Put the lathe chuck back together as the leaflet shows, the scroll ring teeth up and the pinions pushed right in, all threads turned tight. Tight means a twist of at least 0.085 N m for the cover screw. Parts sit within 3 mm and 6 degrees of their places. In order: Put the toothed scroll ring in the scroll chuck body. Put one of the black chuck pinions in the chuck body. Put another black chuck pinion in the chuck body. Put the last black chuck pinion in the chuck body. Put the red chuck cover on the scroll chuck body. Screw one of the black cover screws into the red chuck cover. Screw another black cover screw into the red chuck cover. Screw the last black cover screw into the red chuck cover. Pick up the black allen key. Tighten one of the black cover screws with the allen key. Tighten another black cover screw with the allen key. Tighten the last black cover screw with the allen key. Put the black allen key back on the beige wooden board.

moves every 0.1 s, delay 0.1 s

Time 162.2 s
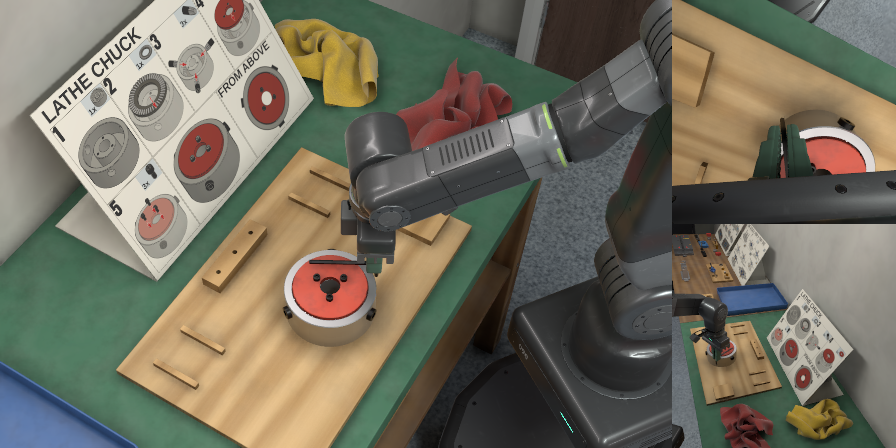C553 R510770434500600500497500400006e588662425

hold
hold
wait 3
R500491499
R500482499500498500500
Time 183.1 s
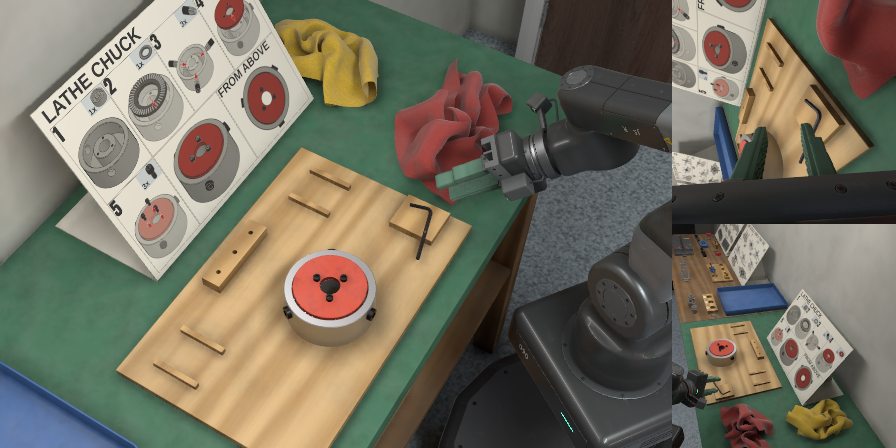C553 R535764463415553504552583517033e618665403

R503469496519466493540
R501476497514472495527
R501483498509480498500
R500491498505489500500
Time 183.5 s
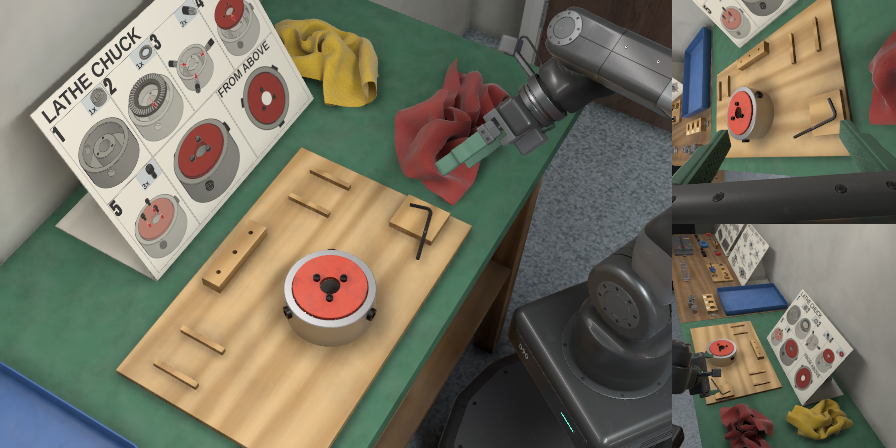C553 R537749461428566479538563568110e621666401

R500496498502496500500
R499499499500499500500
hold
hold
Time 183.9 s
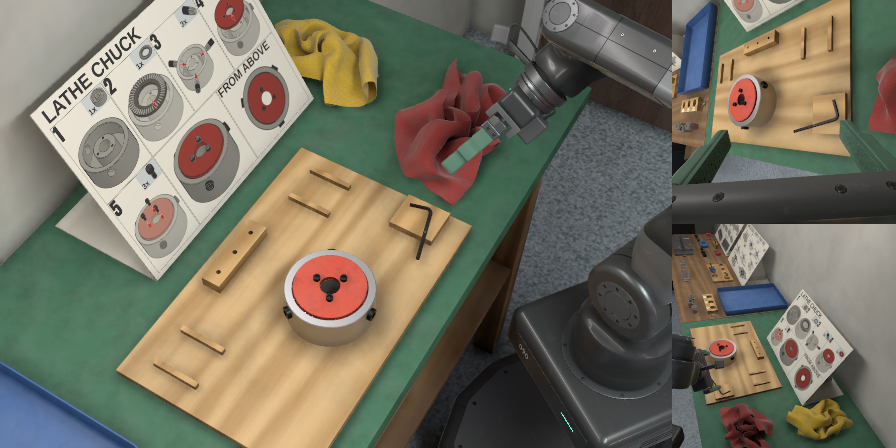C553 R537746461430567475531559574110e620666402

hold
hold
hold
hold
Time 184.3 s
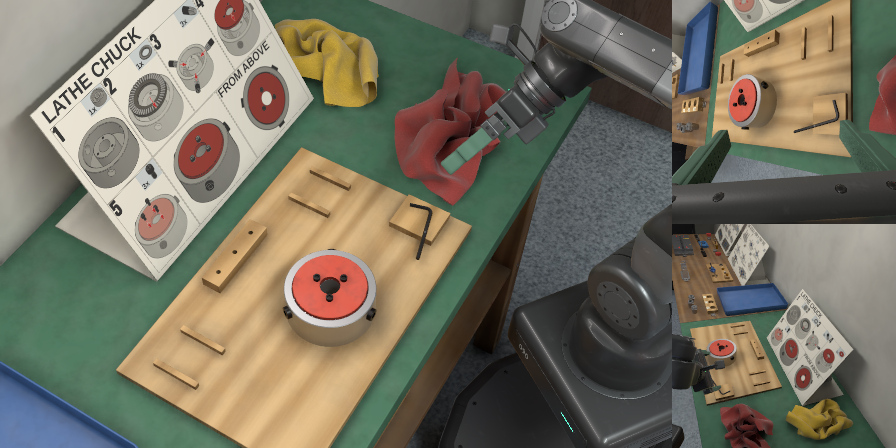C553 R537746461430567475531560574110e620666402

hold
hold
hold
hold
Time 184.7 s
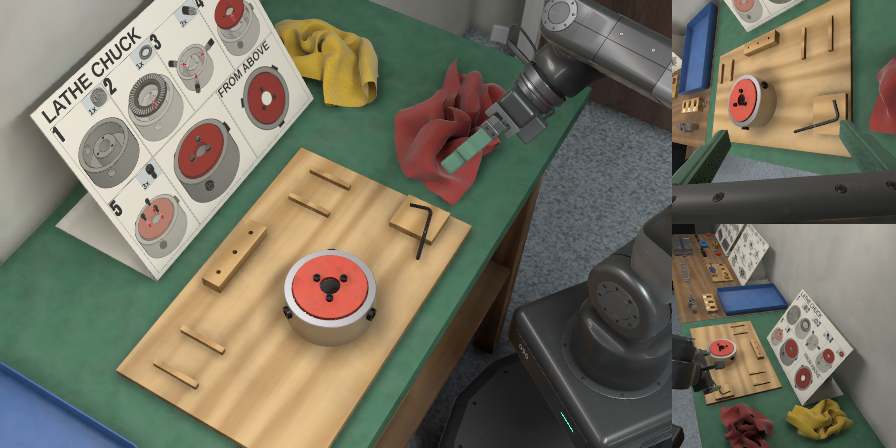C553 R537746461430567475531560574110e620666402

done
